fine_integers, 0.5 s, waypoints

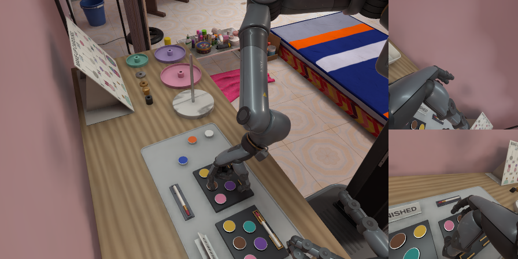R 588 -121 862, 18 35 -92, 66 -74 -15, 39, tips 17 11 115, 27 88 124, 6 44 75, -13 41 67. L 584 138 1108, 18 -98 7, -97 -17 16, 96, tips 17 13 122, 29 -106 123, 6 -107 125, -18 -107 121. Camera 850 243 1544, -29 -64 -71, -89 46 -4
58789,-12143,86179,-26686,-9674,-4285,3903,1711,1052,11467,2736,8820,12417,560,4390,7457,-1313,4053,6699,58364,13778,110784,13457,-9471,12574,9600,1684,1262,12196,2906,-10595,12350,560,-10687,12460,-1799,-10704,12098

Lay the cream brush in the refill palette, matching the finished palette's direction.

61376,-13634,86422,-26897,-11208,-3369,936,1717,3042,10785,2567,6661,10893,560,4392,7469,-1334,4052,6622,58360,13807,110786,13464,-9473,12579,9600,1683,1261,12197,2906,-10594,12350,560,-10686,12460,-1800,-10704,12098
